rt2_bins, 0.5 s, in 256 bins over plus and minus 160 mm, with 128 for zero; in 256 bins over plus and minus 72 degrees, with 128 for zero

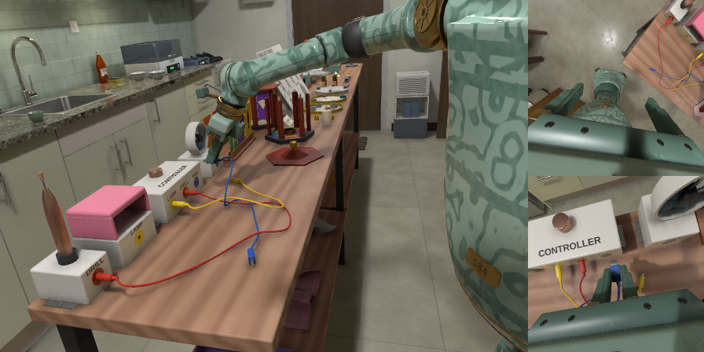R 467 -576 94, 43 -19 -88, -39 -92 1, 17. L 412 -5 437, 0 0 -100, 0 -100 0, 110. Base. Camera 444 367 406, -10 -92 -37, -99 14 -9

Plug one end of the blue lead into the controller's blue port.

0 132 134 108 129 128 128 235 128 128 128 128 128 128 0 128 128 128
